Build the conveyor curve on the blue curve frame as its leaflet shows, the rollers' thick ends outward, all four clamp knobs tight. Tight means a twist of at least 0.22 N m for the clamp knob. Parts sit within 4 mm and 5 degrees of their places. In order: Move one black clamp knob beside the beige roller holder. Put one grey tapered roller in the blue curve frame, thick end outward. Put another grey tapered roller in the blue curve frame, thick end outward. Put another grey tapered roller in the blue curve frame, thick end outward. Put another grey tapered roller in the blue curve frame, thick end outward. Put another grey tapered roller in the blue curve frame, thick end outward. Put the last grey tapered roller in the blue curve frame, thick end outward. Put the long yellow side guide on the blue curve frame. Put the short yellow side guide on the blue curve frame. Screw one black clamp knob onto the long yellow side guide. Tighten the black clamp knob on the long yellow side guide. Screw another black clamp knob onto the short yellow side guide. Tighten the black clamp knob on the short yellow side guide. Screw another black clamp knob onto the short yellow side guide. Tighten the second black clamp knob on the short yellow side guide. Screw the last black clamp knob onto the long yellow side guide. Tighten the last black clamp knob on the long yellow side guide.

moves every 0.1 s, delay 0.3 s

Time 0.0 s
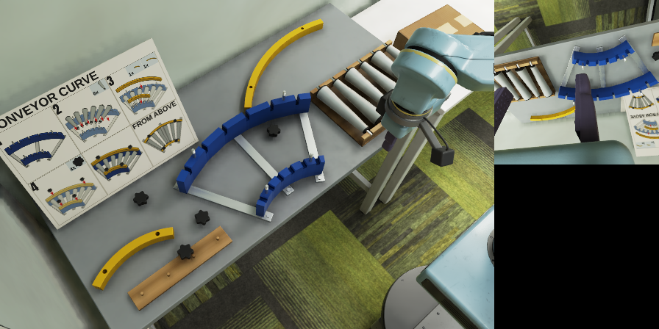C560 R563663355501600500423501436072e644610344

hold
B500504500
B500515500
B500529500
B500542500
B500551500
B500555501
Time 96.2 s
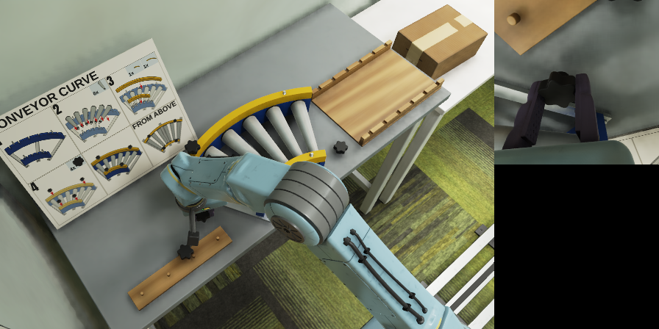C560 R470745355501600499406501467031e522644318

R549472510499476500500
R553481511500474499500
R552487510500474499500
R546491508500476500500
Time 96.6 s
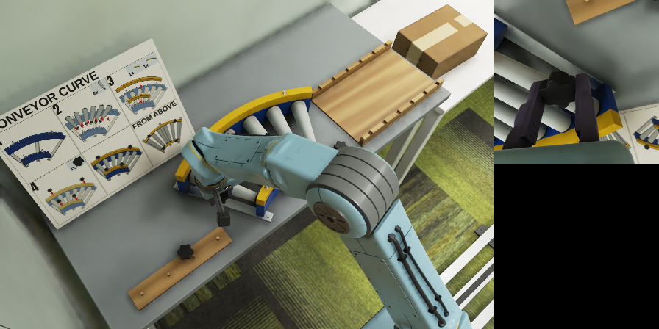C560 R482727358500600500415500448031e536632316

R534494507500482500500
R522496505500489500500
R510498502500495499500
hold
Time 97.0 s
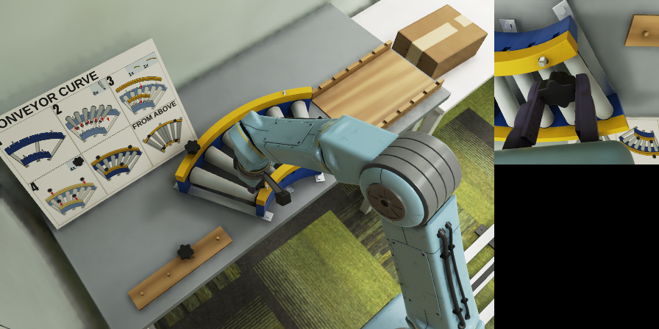C560 R506721364501600499443500418031e553623317

R500500500500500500500
hold
R500501500
R500506500
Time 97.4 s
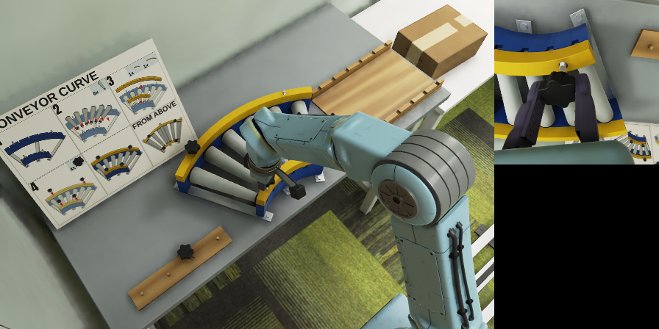C560 R509720364501600499449500414031e556622317

R500510500
R500509500
R500507500
R500505500
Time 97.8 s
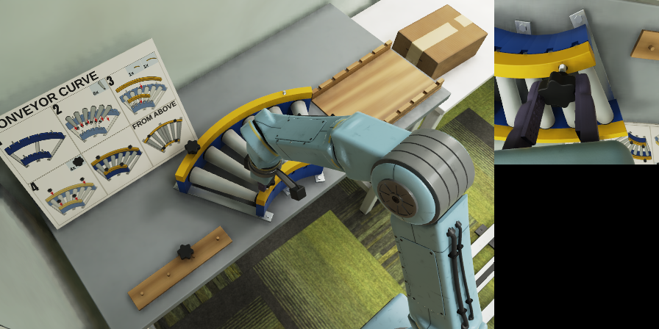C560 R510721364501600499449500414031e556622317

R500503500
R500502500
hold
hold
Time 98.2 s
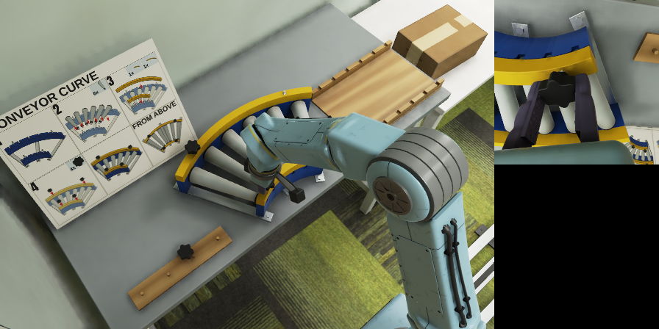C560 R509724365501600500449500414032e555623318

R498501502500523500500
R496501505500546500500
R497501506500555500500
R498501507500556500500
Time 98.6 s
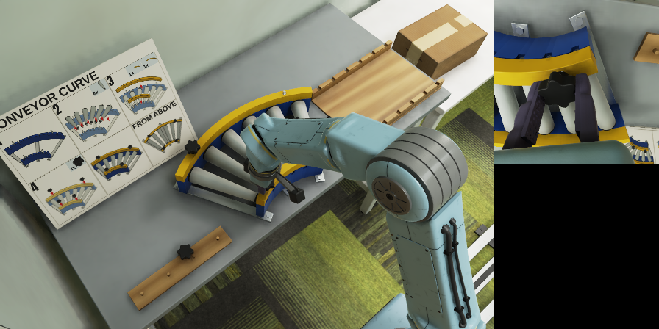C560 R509724365501600500446500416031e555623319

R500501507500556500500
R501501507500552500500
R501501504500532500500
hold
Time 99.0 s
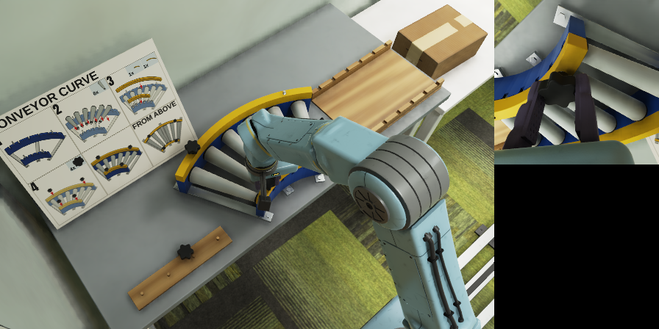C560 R508724367501600499401501483031e549625316

hold
hold
R501501500500500500517
hold
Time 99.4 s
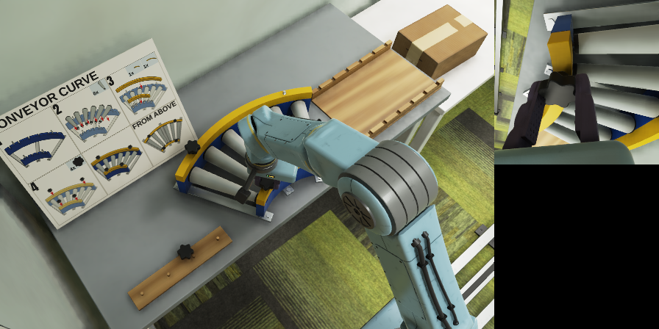C560 R508724369501600499402501521031e546626315

hold
hold
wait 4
R503500505
R508499513
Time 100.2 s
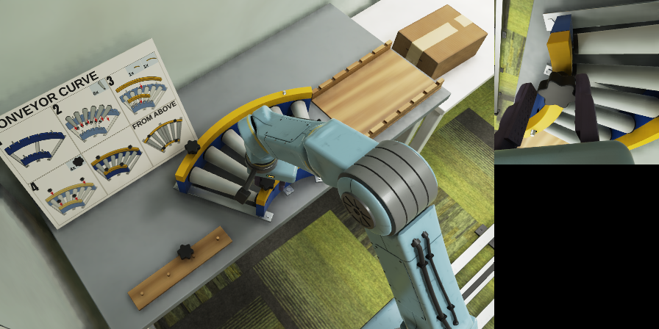C560 R508724369501600499402501521049e546626315

R515499515
R525499508
R527499495
R519500485
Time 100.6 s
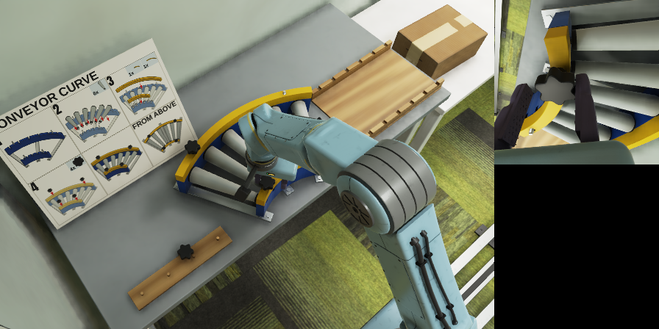C560 R508724370501600499402501521049e546626316

R511500479
R501500475
R491500478
R483500485
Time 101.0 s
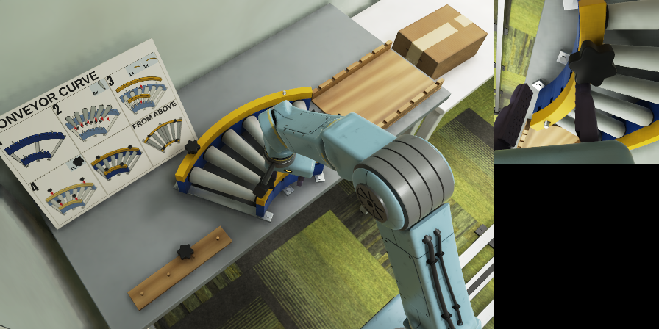C560 R517724372500600499402501522049e551623315

R477500493
R473500504
R479500514
R491500521
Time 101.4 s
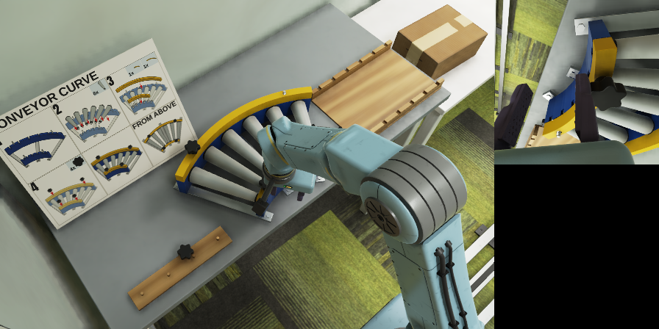C560 R517724363501600499402501522049e551621310

R502500525
R510501526
R517501519
R525500508
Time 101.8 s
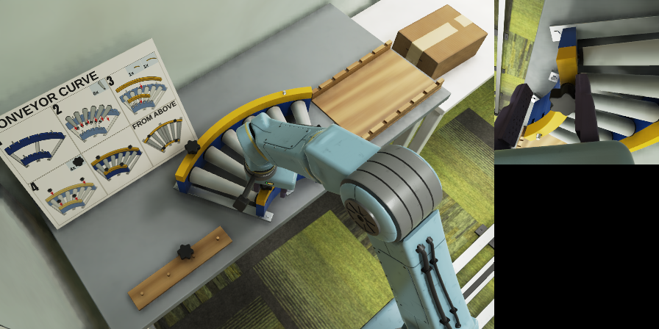C560 R507724366501600499402501521049e546625313

R526500495
R520500485
R511501479
R501500474
